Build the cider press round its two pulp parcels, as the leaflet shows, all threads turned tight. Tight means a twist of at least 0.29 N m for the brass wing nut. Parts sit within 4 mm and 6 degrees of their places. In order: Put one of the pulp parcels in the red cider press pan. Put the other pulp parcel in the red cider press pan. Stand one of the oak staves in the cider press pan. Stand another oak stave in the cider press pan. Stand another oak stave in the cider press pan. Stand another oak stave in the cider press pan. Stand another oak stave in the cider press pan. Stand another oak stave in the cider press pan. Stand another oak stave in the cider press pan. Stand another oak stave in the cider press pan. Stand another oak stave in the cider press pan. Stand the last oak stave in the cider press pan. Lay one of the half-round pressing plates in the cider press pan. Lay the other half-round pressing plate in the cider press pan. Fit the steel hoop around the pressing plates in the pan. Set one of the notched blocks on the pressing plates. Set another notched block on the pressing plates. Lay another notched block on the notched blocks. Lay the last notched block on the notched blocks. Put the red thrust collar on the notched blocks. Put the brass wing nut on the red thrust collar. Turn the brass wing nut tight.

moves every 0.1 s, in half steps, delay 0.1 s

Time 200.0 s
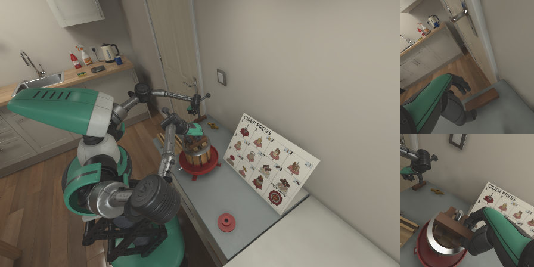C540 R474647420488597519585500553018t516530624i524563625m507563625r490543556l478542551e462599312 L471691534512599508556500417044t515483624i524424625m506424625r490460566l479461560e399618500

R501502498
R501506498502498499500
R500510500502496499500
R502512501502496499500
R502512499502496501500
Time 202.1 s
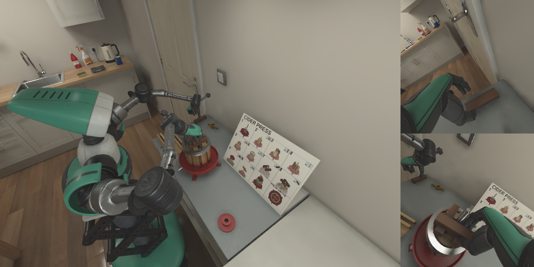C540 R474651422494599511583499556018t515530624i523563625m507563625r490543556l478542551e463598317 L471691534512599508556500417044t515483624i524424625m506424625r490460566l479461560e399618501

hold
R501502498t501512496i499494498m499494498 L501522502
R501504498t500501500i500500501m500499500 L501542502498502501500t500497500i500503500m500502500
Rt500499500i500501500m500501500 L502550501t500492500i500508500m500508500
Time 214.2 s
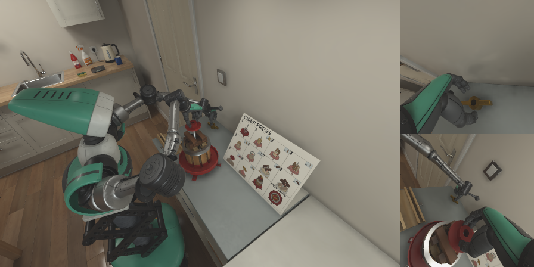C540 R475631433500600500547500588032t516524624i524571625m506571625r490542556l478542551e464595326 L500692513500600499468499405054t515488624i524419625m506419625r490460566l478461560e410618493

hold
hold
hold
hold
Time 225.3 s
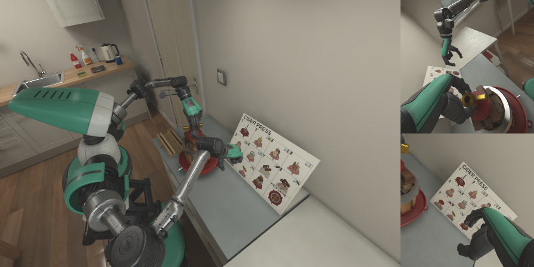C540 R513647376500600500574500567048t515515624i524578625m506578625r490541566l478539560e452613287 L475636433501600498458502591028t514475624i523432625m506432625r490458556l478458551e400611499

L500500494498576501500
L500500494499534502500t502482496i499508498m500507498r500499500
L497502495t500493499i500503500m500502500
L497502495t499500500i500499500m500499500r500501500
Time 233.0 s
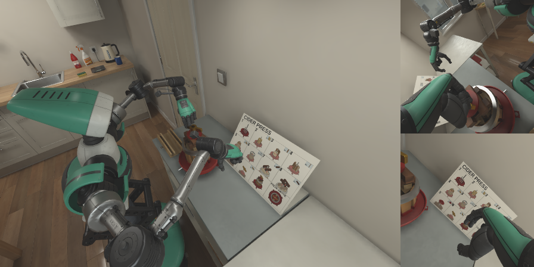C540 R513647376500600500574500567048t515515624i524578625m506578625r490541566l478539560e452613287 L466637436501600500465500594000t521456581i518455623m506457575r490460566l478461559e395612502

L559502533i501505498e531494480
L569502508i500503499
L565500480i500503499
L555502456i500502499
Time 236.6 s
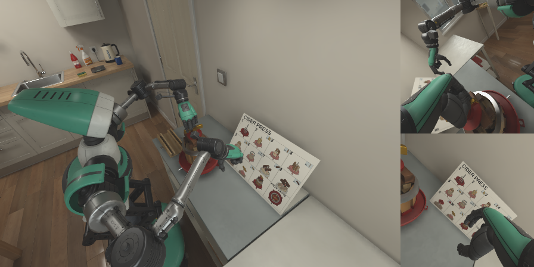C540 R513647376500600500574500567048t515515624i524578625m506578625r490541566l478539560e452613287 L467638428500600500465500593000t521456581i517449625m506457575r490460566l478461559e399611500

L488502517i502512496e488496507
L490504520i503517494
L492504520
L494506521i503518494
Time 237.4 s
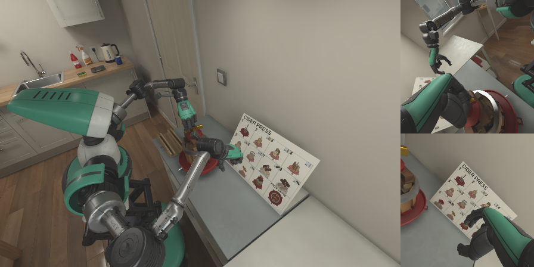C540 R513647376500600500574500567048t515515624i524578625m506578625r490541566l478539560e452613287 L467637429500600499465501594000t521456581i516445627m506457575r490460566l478461559e397611501

hold
hold
L501476498
L500452494502500501500
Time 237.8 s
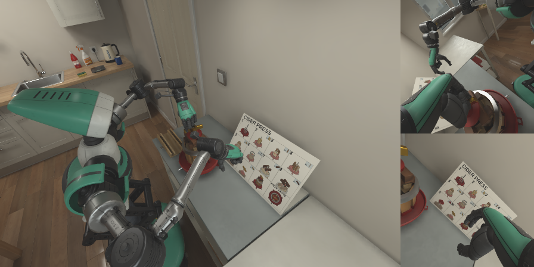C540 R513647376500600500574500567048t515515624i524578625m506578625r490541566l478539560e452613287 L467637429500600499465501594000t521456581i516445627m506457575r490460566l478461559e397611501

L481434521i503517493
L455436557i501504498e451484523
L435450591i499497502e428500539
L427468603i499493503e412508542
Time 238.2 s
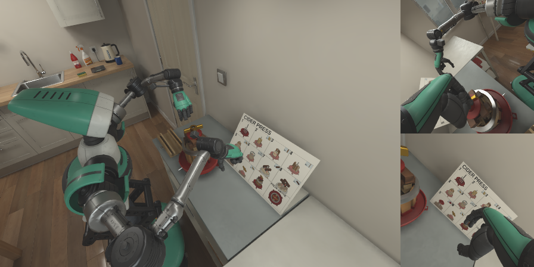C540 R513647376500600500574500567048t515515624i524578625m506578625r490541566l478539560e452613288 L461625436500600500464500593000t521456581i519461620m506457575r490460566l478461559e394608501

L423478608
L424482604i499496502
L436486587i500498501
L453490565
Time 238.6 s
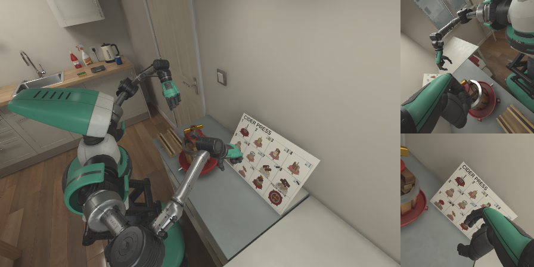C540 R513646376500600500574500567048t515515624i524578625m506578625r490541566l478539560e452613287 L446621456501600500464500593000t521456581i518454624m506457575r490460566l478461559e376611509

L475494534i500498501
L492498514i499498501
hold
hold
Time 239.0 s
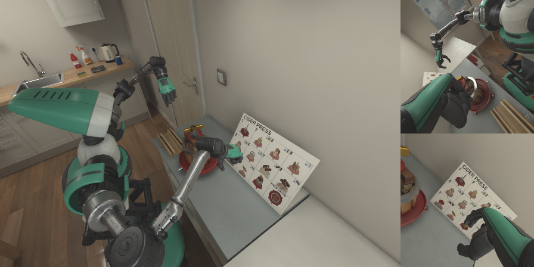C540 R513647376500600500574500567048t515515624i524578625m506578625r490541566l478539560e452613287 L442620462500600500464500593000t521456581i517452625m506457575r490460566l478461559e370613511

hold
Lt500499502i500497501
Lt499502517i499483504m500499511r500501505l500500501
Lt497519538i500468504m499487533r499498526l501503514
Lt495542541i501451500m498456548r498472551l499490539
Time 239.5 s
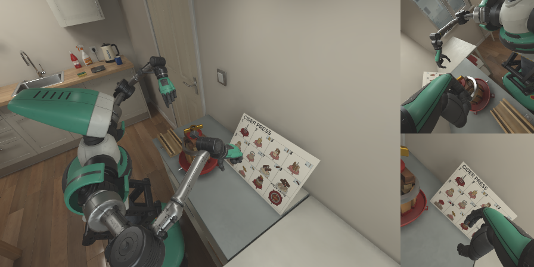C540 R513646376500600500574500567048t515515624i524578625m506578625r490541566l478539560e452613287 L442620462500600500464500593000t521456590i517443627m506457581r490461569l478461560e370613510

Lt495552525i503462497m498442538r498444550l494458547
Lt497540507i502476497m499449518r499443530l493437530
Lt499519499i503487497m500478503r500462506l495445505
Lt500506499i502491497m500491499l499471493
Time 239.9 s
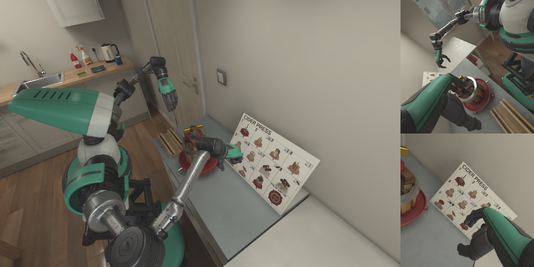C540 R513647376500600500574500567048t515515624i524578625m506578625r490541566l478539560e452613287 L442620462500600500465500593093t515508624i519402626m504399626r488408624l472414610e370613510

Lt500502499i502494498r499489498l501490495
Ll500494497
hold
Lm500499500
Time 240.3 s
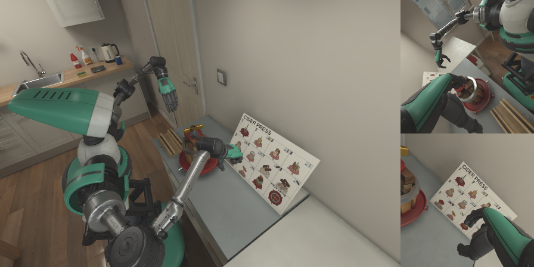C540 R513647376500600500574500567048t515515624i524578625m506578625r490541566l478539560e452613287 L442620462500600500465500593096t515511623i521394624m504394625r487394622l472397603e370613510

hold
hold
hold
hold
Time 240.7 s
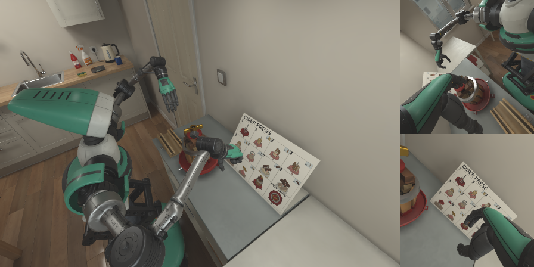C540 R513647376500600500574500567048t515515624i524578625m506578625r490541566l478539560e452613287 L442620462500600500465500593096t515512623i521394624m504394625r487393622l472395602e370613510

hold
hold
hold
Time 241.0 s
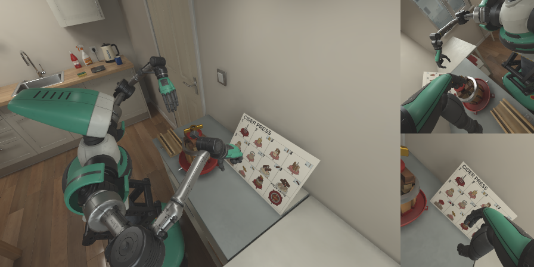C540 R513647376500600500574500567048t515515624i524578625m506578625r490541566l478539560e452613287 L442620462500600500465500593096t515512623i521394624m504394625r487393622l472395602e370613510

hold
hold
hold
hold
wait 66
done
